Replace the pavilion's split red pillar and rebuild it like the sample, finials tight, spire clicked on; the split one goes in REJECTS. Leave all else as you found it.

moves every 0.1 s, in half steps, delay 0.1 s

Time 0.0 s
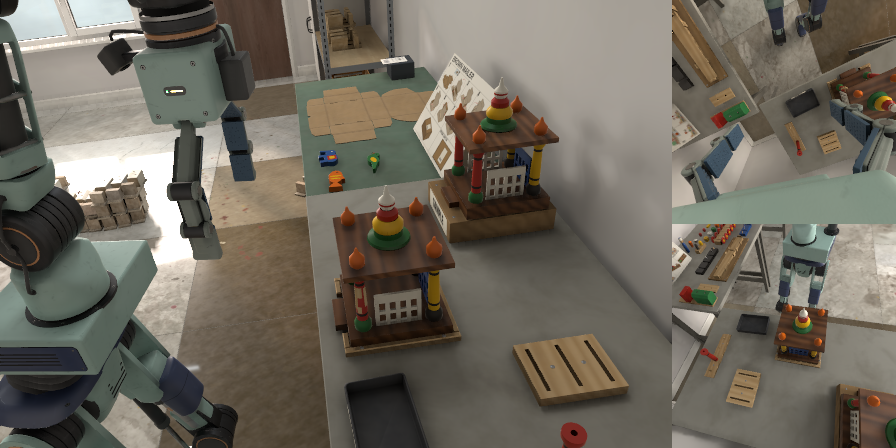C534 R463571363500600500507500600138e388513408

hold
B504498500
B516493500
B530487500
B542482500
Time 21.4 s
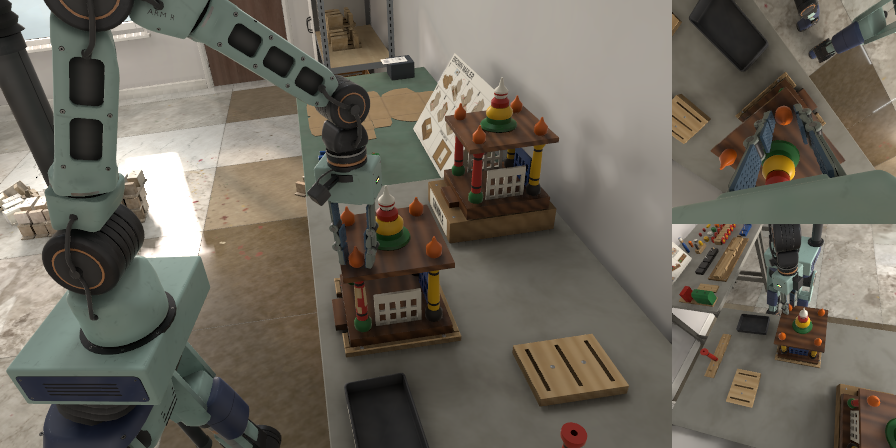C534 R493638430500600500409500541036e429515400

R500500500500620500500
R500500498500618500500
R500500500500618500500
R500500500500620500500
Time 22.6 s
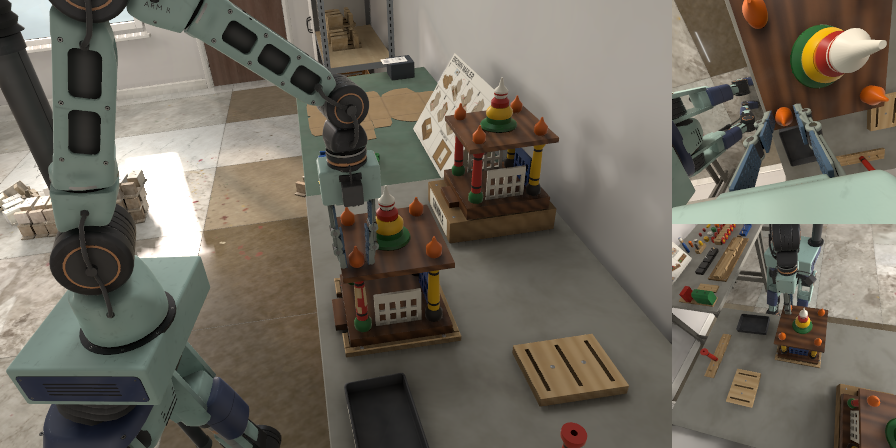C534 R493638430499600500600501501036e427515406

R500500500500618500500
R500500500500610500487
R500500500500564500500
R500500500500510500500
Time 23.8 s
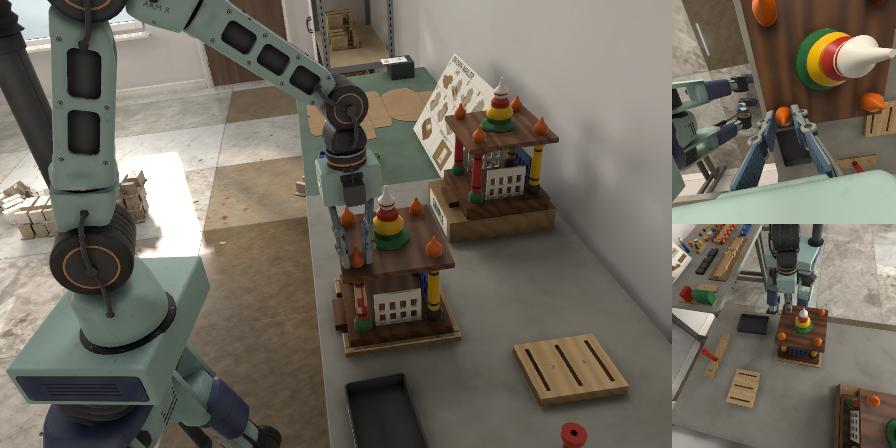C534 R492638430500600500595500532027e427515406

R500500500500382500500
R500500500500380500500
R500500502500380500500
R500500502500382498500
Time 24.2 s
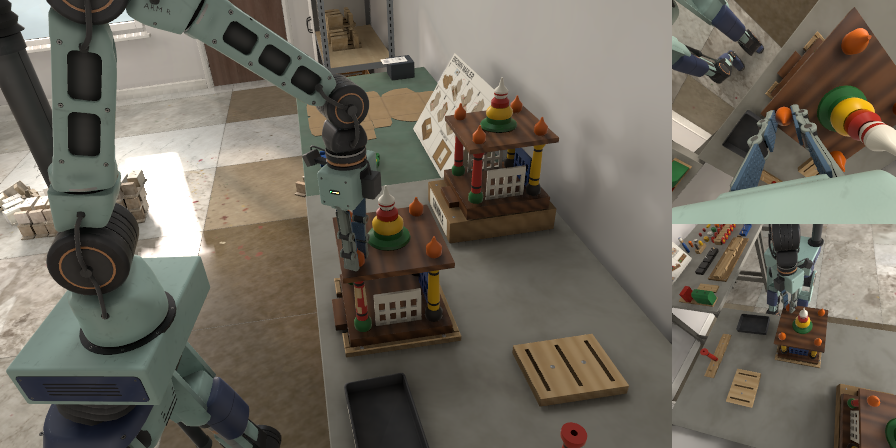C534 R492638430499600500535500594027e427515404

R500500502500382500500
R502500502500380500500
R500500502500380500500e508502483
R500500502500382500500
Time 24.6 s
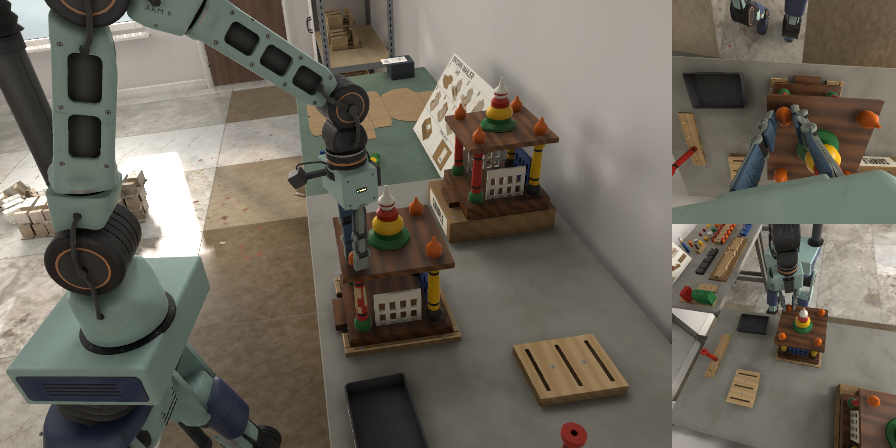C534 R492638430499600500448500586027e428515402

R500500502500382500500
R500500502500382500500
R500500502500382500500
R500500502500380500500
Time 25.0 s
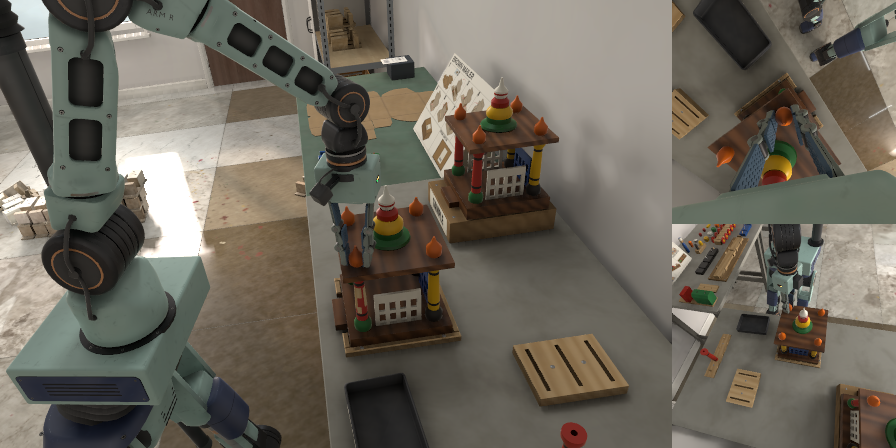C534 R492638430500600500401500514027e429515399

R500502502500380500500
R500502502500380500500
R500502502500380500500
R500500502500382500500
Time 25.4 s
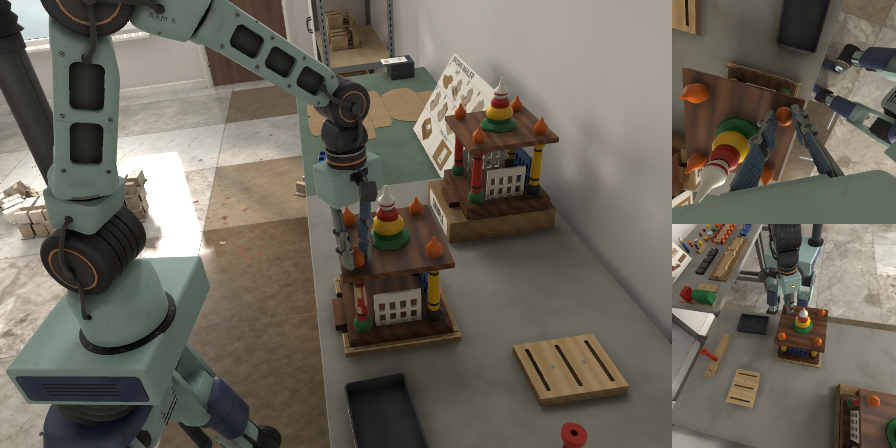C534 R493638430500600500427500432027e431516396

R498498502500382502500
R500496500500390502500
R500496500502432500500
R498498500502476500500
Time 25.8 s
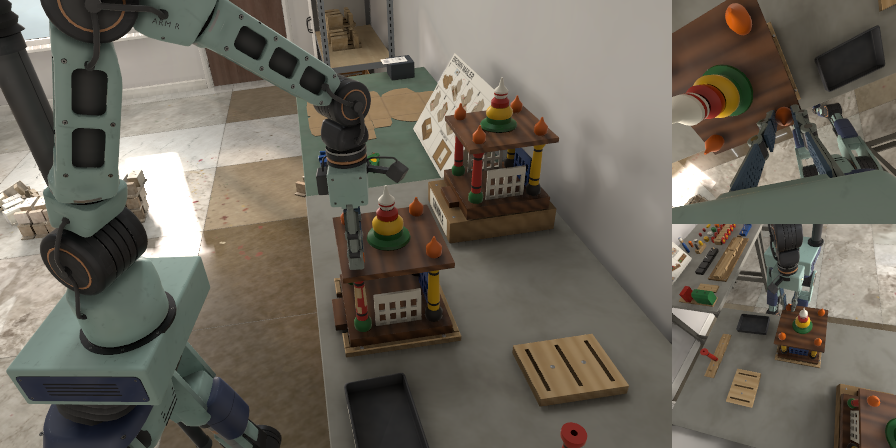C534 R493637430500600500506500400027e432516392

R498500500500496500500
hold
R500498500
R500486500
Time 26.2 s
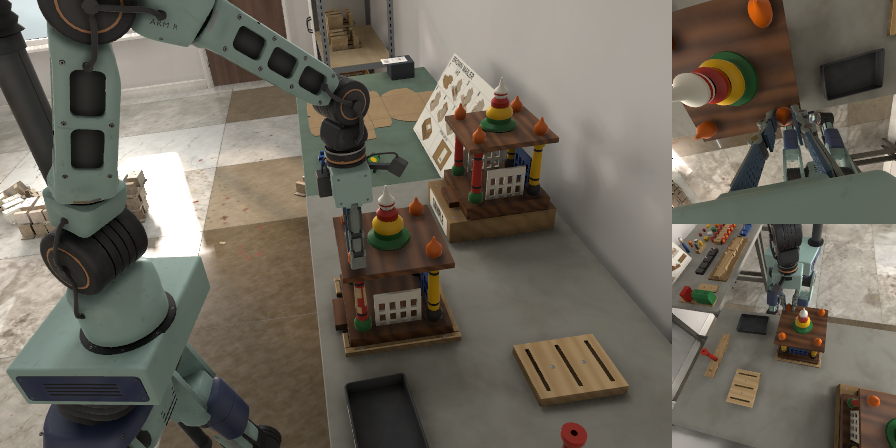C534 R492637430500600500516500401027e432516391

R502474500500504500500
R513466490500524500500
R529466476500546500500
R559476451500568500500
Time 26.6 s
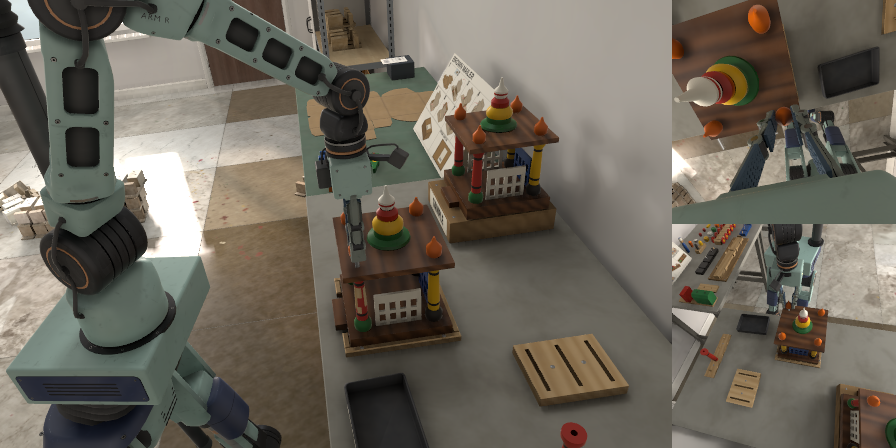C534 R494632430500600500509500400027e429515392

R585492431500584500500
R600506421500596500500
R600514421500600500500
R587532431498606498500
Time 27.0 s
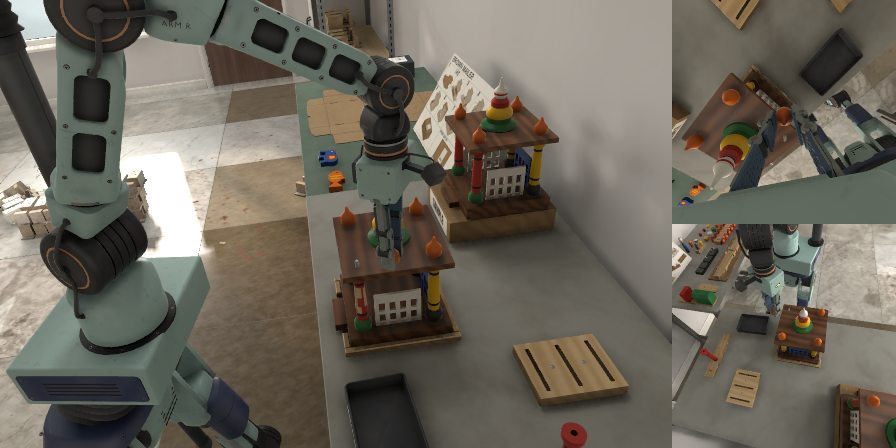C534 R510630416499600501450500413027e437519389

R574556441498612498500
R554586458498612498500
R536608472499610496500
R517620489499604496500
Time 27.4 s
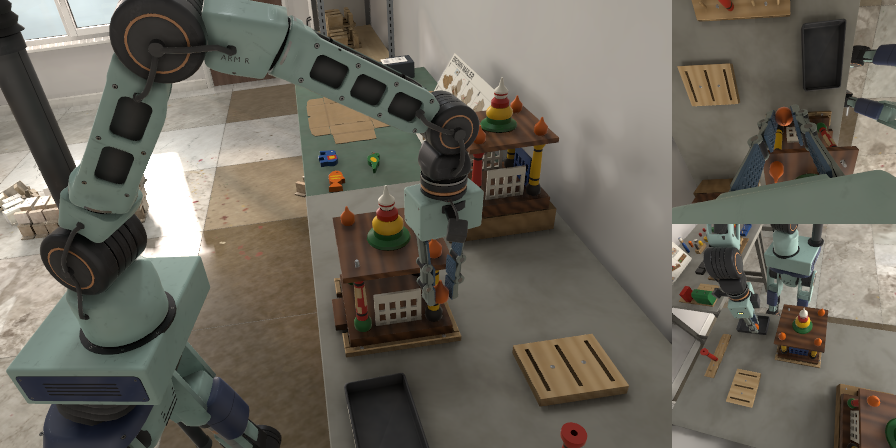C534 R526642403498600501402498478027e453528387

R504626497500598498500
R500628502498594498500
R498620502498588498500
R498594502500568498500
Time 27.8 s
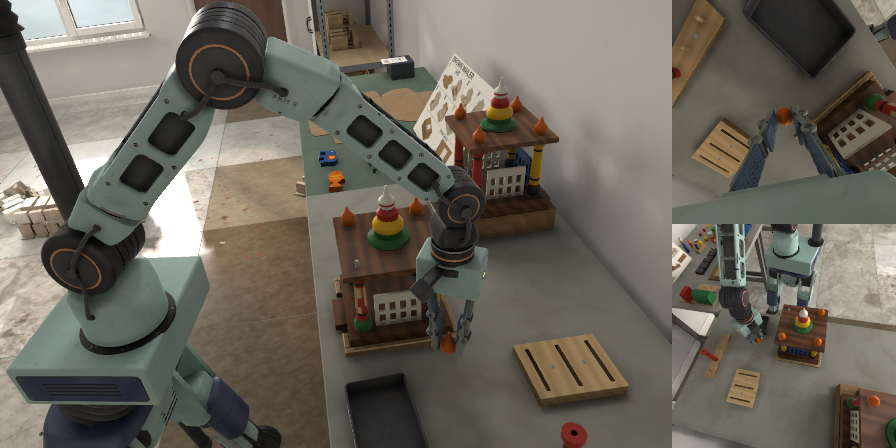C534 R529668401499600500414499550027e465538392

R498566502500544498500
R500542500500522498500
R500528502
R500514500500502500500
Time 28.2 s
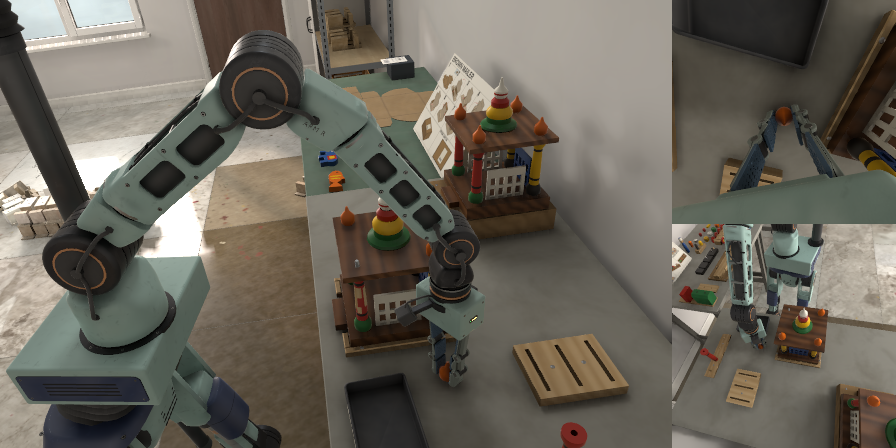C534 R528684402500600500438500578027e473546396

hold
hold
R500502500
hold
hold
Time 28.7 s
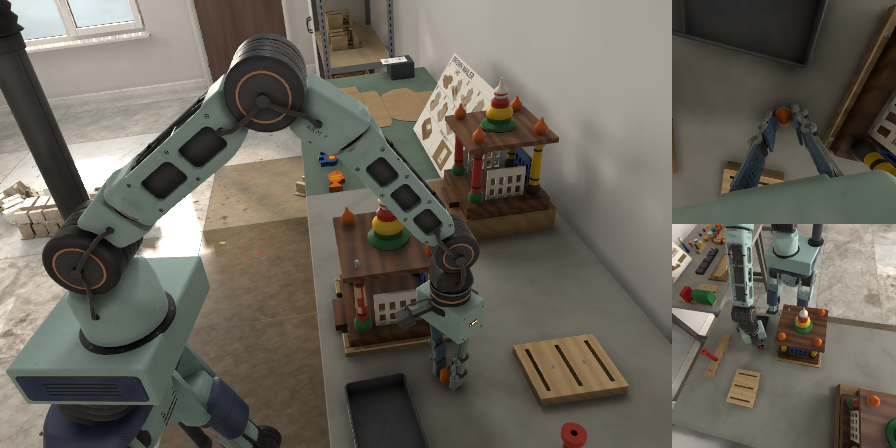C534 R529685402500600500439500579027e473547396

hold
R500500500
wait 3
R500500500500500500510
R500500500500500500509
hold
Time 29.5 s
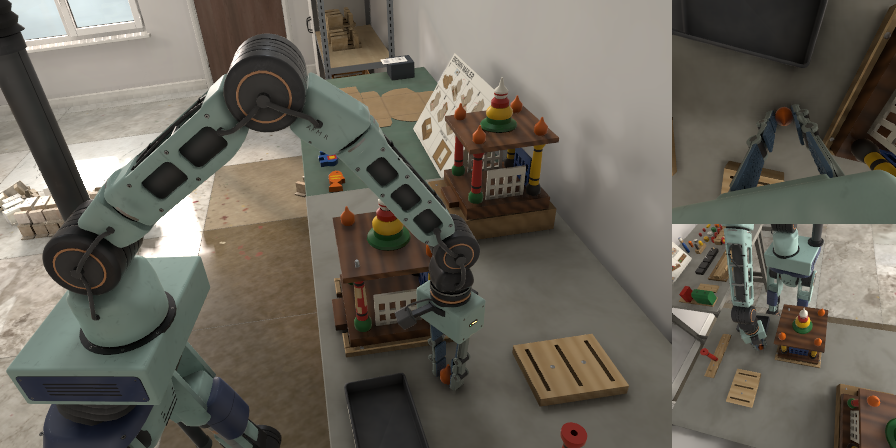C534 R529685402500600500439500579034e473547396

hold
R500498500500502500500
R498486500500506500500
R498468502500520500512
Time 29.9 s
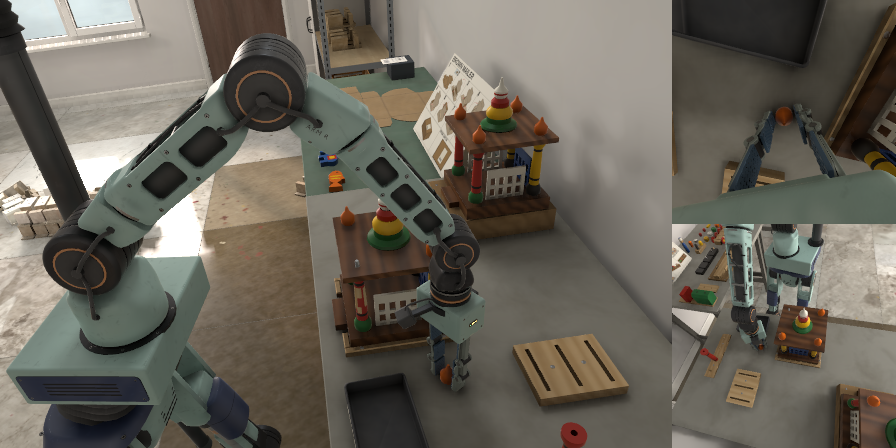C534 R529685401500600500440500580036e473547396

R498438502500554500500
R500414500500586500500
R500402500500604500500
R500400500500610500500
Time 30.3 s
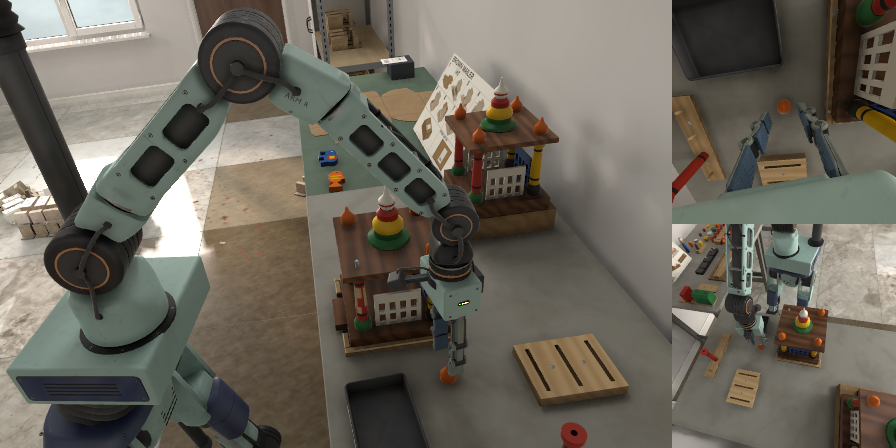C534 R528670401500600500483500599048e467540400

R500398502500610500500
R500398502502610500500
R500400500502610502500
R500404502500610502500
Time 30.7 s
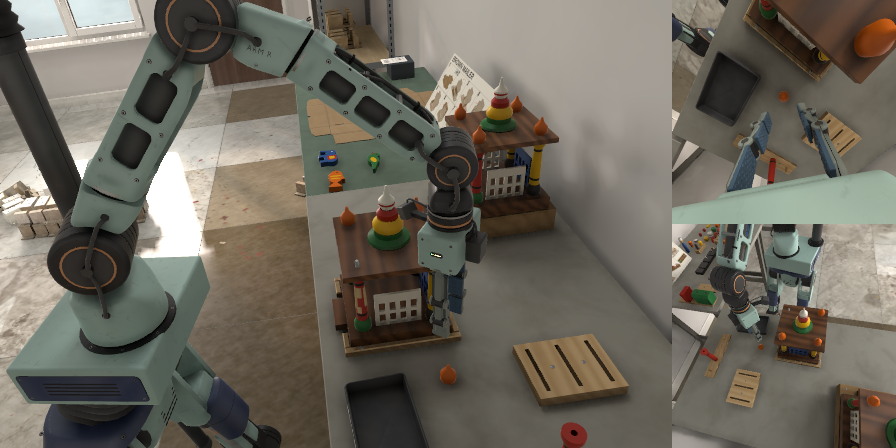C534 R528648402501600501562499579048e456530407

R500414514500610502500
R500424526500610502500
R498442543500610502500
R499458559498610502500
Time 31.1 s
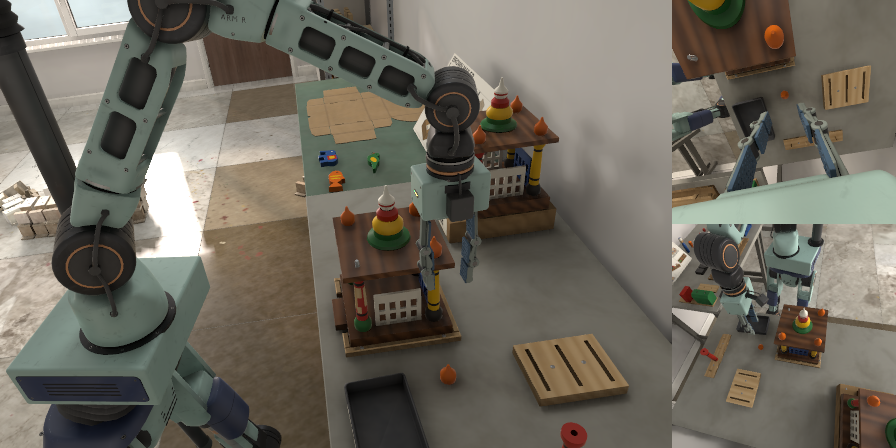C534 R528630406500600501600500507048e448525412

R497478577500608502500
R497492587500608502500
R496498596500610500500
R497504589500604500500
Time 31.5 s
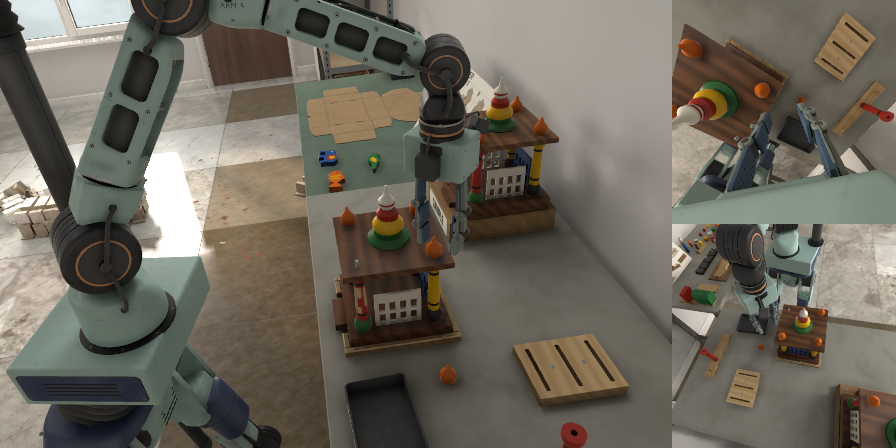C534 R528625423500600500573500432048e445526422

R497516561500584500500
R500524528500558500500
R501518508502530500500
R500506502
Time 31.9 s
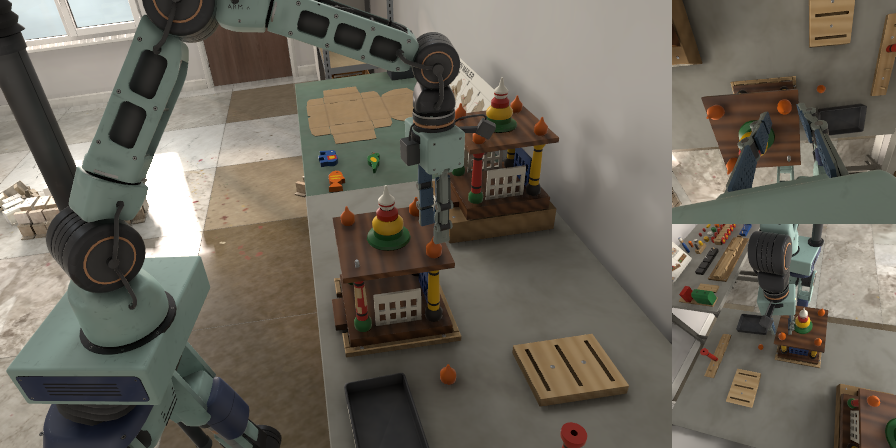C534 R527628434500600500526500403048e444529431

R500500500500500500500
R500500500
hold
hold
hold
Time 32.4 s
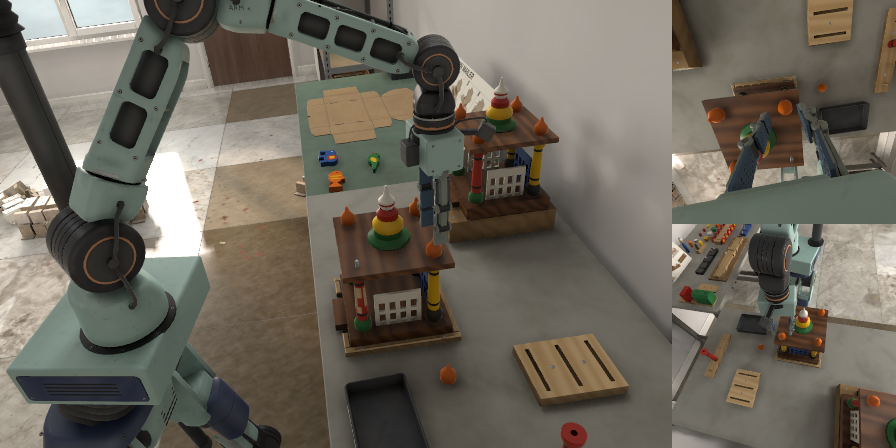C534 R527629434500600500525500403048e444529432

hold
R500510500
R500522498
R500534498
R500542498
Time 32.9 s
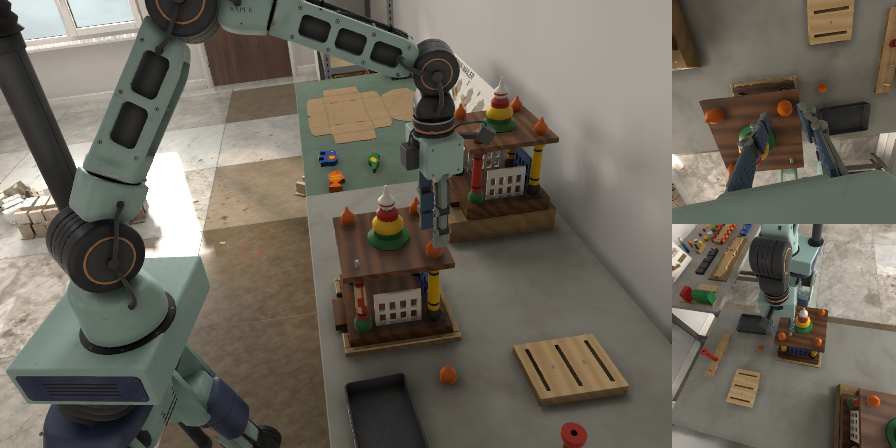C534 R527631434500600500525500403048e445530432

R502536498
R500524498500500500473
R500512500
R500506500
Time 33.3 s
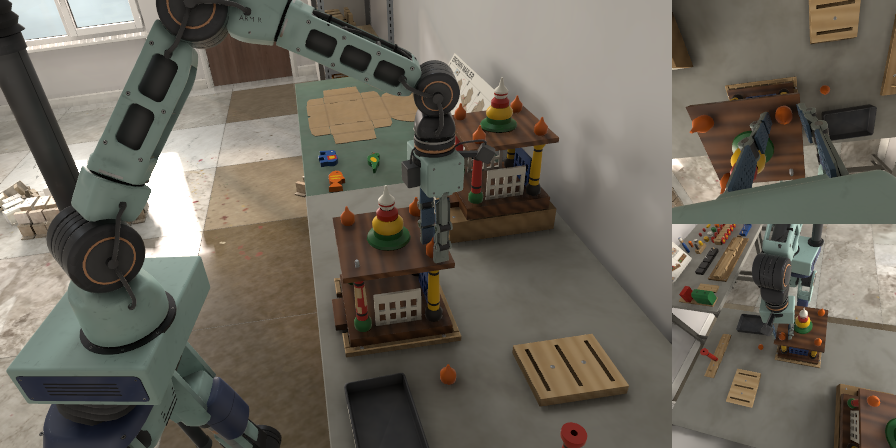C534 R527638434500600500525500403047e447532433

R500504500500496500500
R500502500500484500500
R500502500500444500500
R500502500500404500500
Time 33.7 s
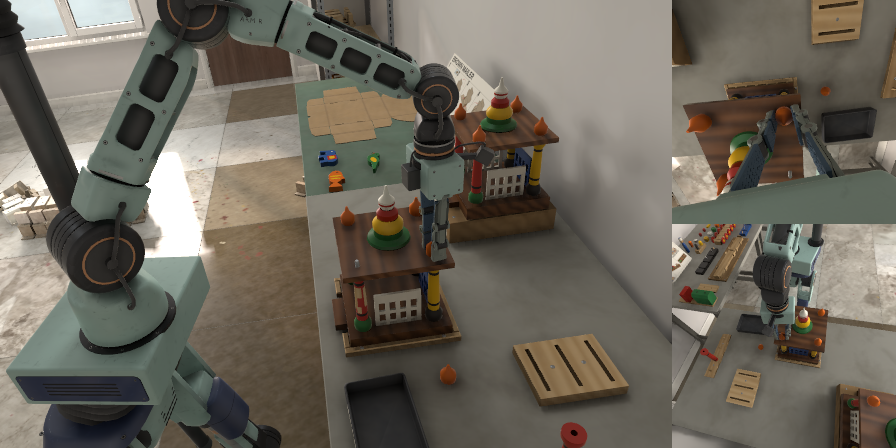C534 R527639434500600500530500405027e447532433

R500502500500384500490
R500502500500380500500
R500502500500382500500
R500502500500380500500
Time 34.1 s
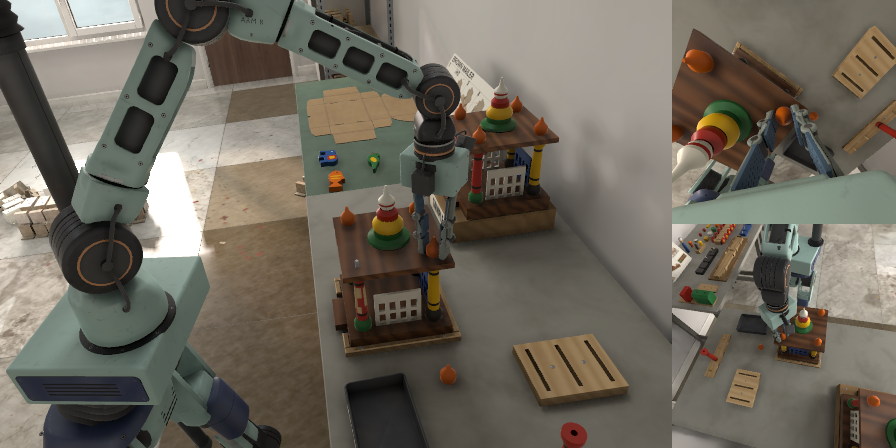C534 R527639434500600500589500455027e448530427

R500502500500382500500
R500502500500382500500
R500502500500380500500
R500502500500382500500
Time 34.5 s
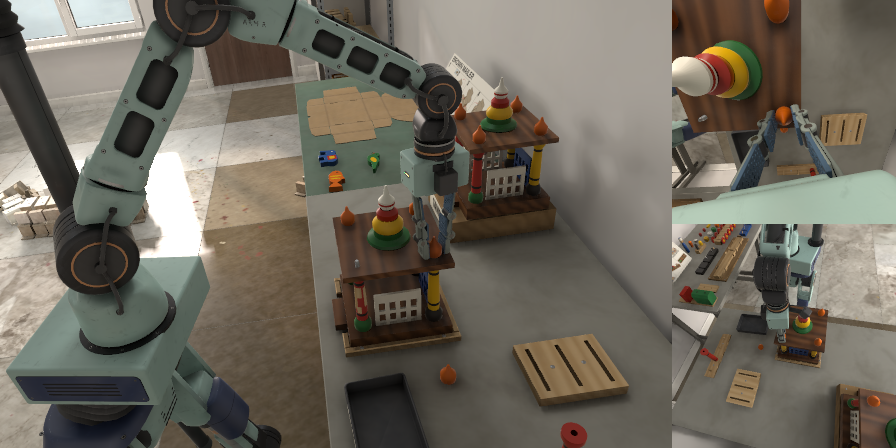C534 R527639434500600500591500542027e450529420

R500502500500382500500
R500502500500382500500
R500502500500380500500
R500502500500380500500e505500481
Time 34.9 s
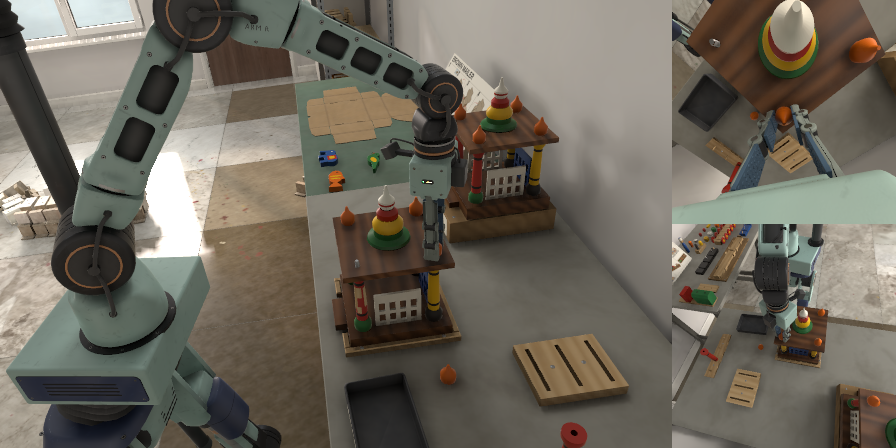C534 R527639434500600500524500597027e451528414

R500502500500380500500
R500502500500382500500
R500502500500380500500
R500502500500380500500
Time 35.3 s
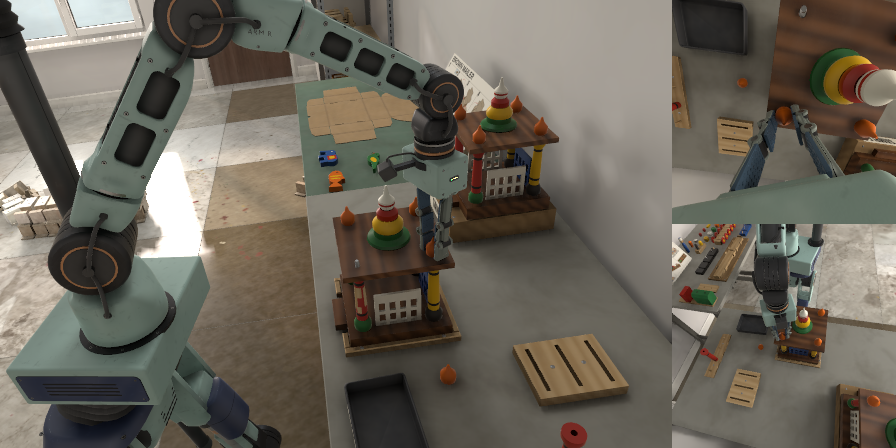C534 R527639434500600500439500579027e453528410

R500502500500380500500
R500502500500380500500
R500502500500382500500
R500502500500382500500
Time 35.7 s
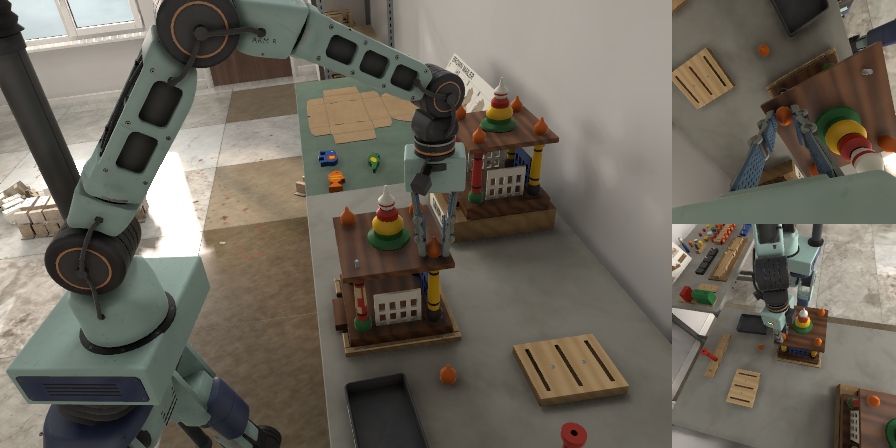C534 R527639434500600500400500501027e455529404

R500502500500380500500
R500502500500382500500
R500502500500382500500
R500502500500388500500
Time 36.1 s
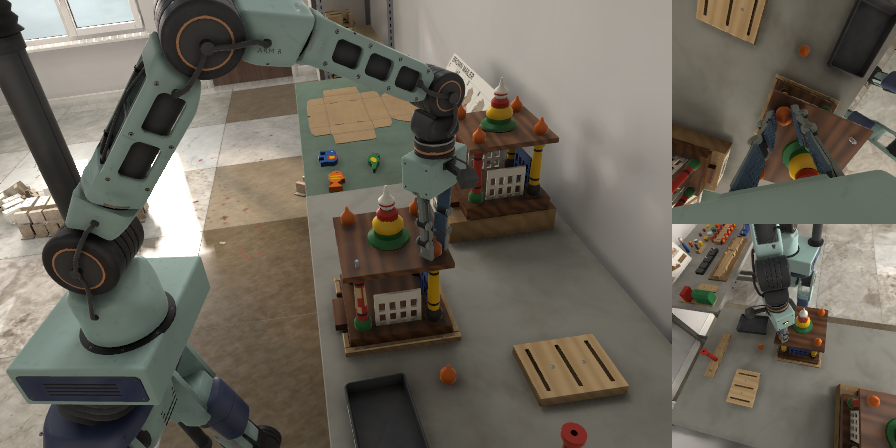C534 R527639434500600500436500423027e457530398

R500502500500430500500
R500502500500476500500
hold
hold
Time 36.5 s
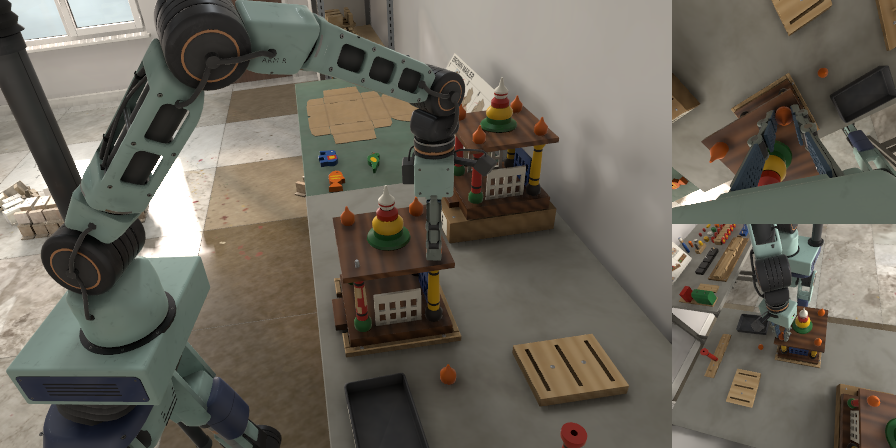C534 R527639434500600500485500401027e458532394

R500502500500550500510
R500502500500600500500
R500500500500620500500
R500498500500618500500
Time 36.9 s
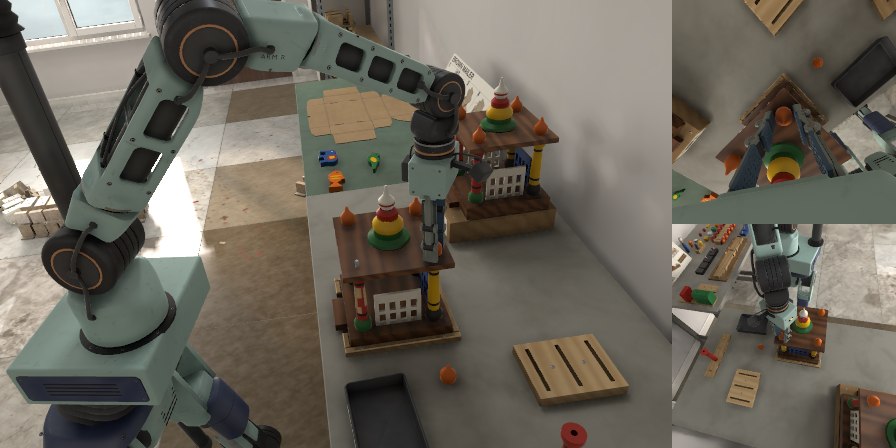C534 R527639434500600500450500413037e457531396

R500500500500618500500
R500500500500620500500
R500500500500620500500
R500498500500618500500
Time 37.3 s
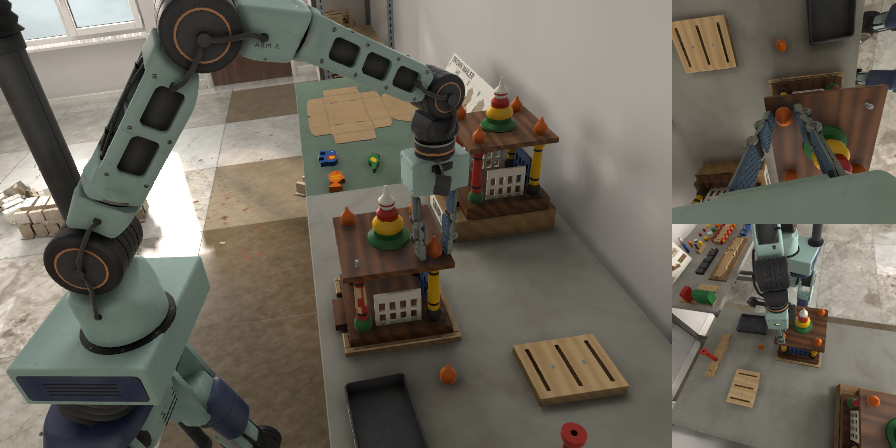C534 R527639434500600500401500485037e455529402

R500500500500620500500
R500500500500620500500
R500500500500618500500
R500500500500618500500
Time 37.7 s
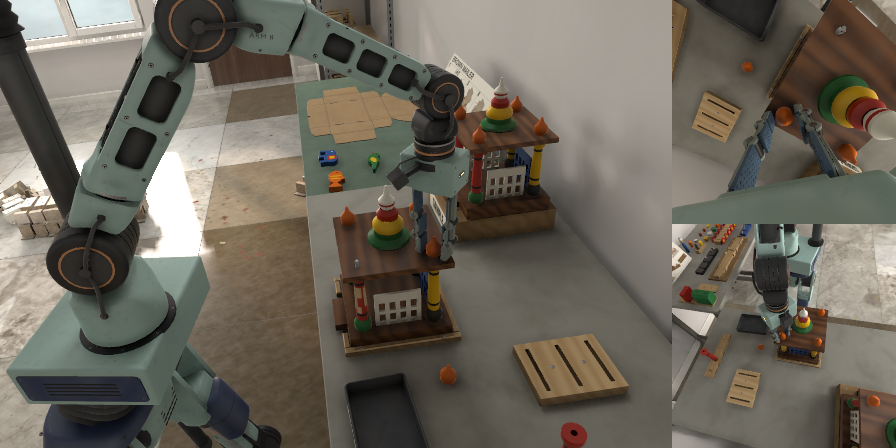C534 R527639434500600500427500568037e453528408

R500500500500620500500
R500500500500618500500
R500500500500618500500
R500500500500618500500
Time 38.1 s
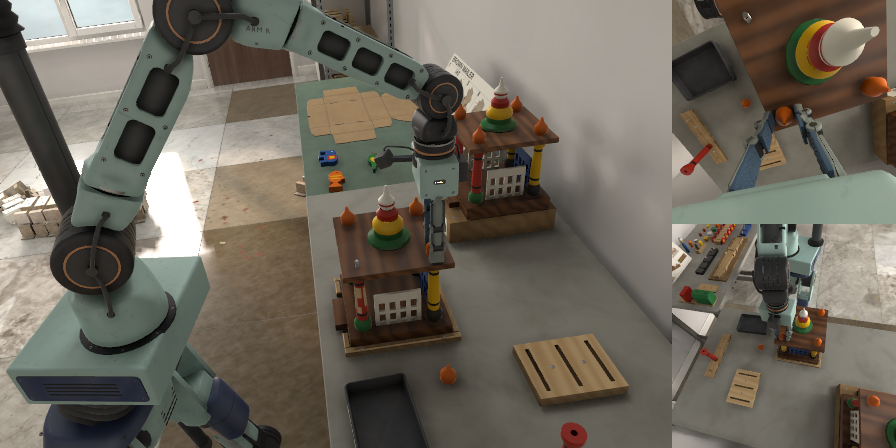C534 R527639434500600500508500600037e451528414

R500500500500616500500
R500500500500618500500
R500500500500620500500
R500500500500618500500e493506533
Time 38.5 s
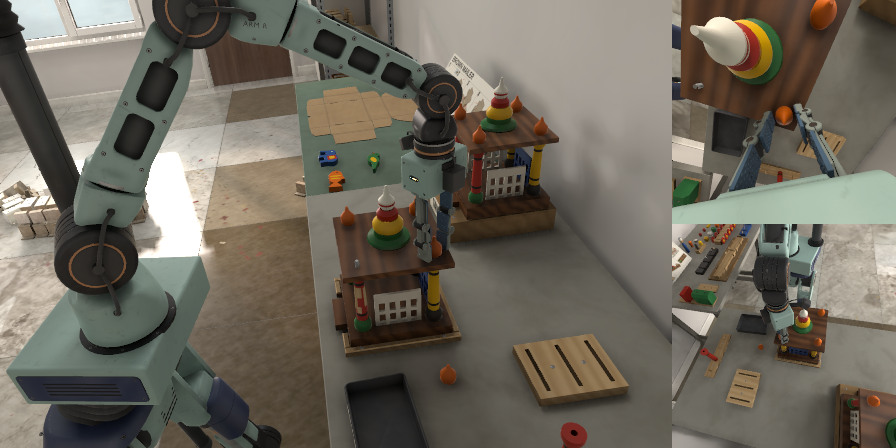C534 R527639434500600500583500556037e450529419

R500500500500618500500
R500500502500618500500
R500500500500620500500
R500500500500618500500
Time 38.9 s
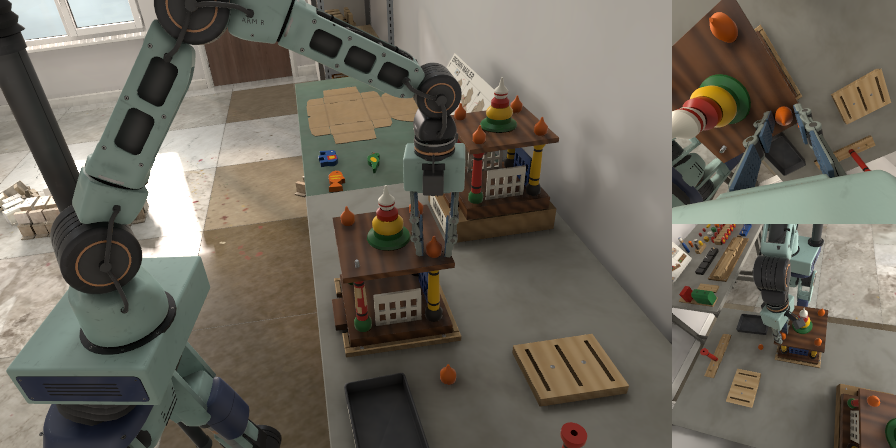C534 R527639434500600500596500471037e449530426

R500500500500620500500
R500500500500612500486
R500502500500566500500
R500502500500508500500
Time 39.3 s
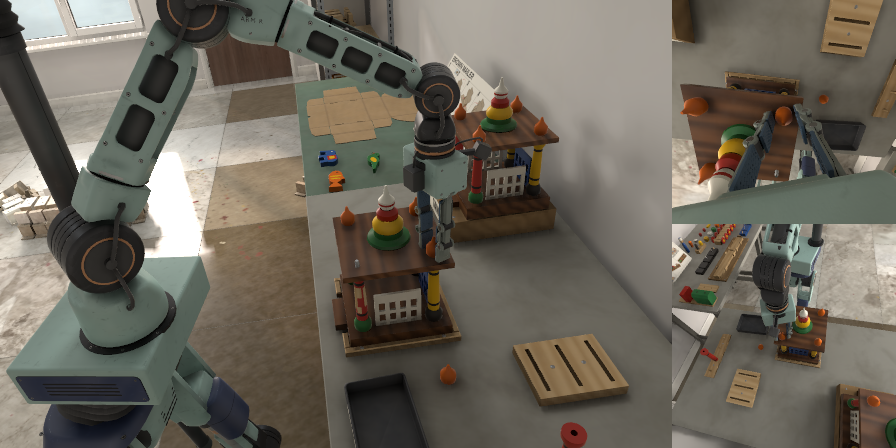C534 R527639434500600500538500408037e447532433

R500500498500448500500
R500500500500402500500
R500500500500384500500
R500500500500382500494
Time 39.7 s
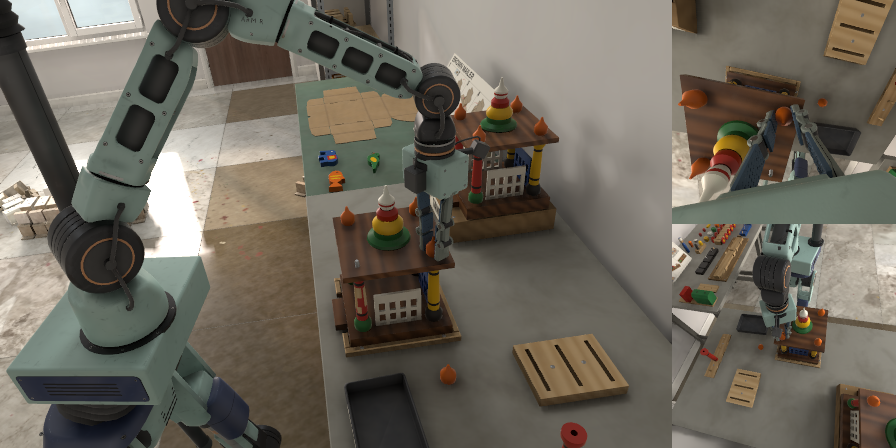C534 R527639434500600500564500423027e448531430

R500500500500382500500
R500500500500382500500
R500500500500382500500
R500500500502382500500
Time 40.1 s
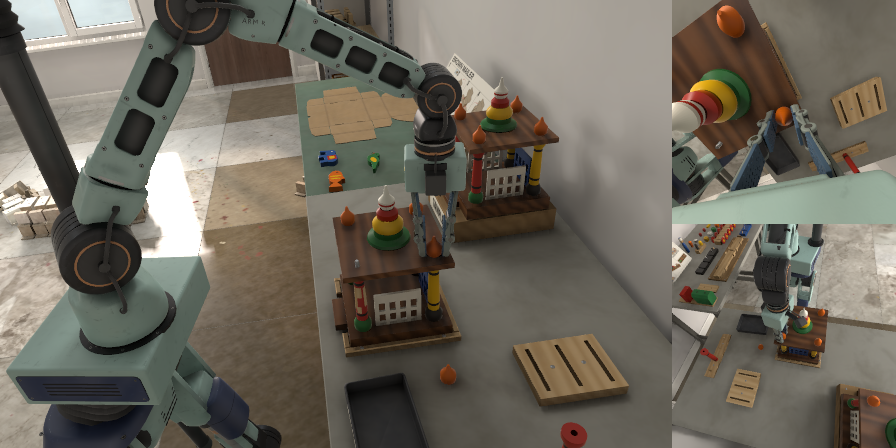C534 R527639434500600500600500501027e449530424

R500500500502382500500
R500500500500382500500
R500500500500380500500
R500500500500382500500
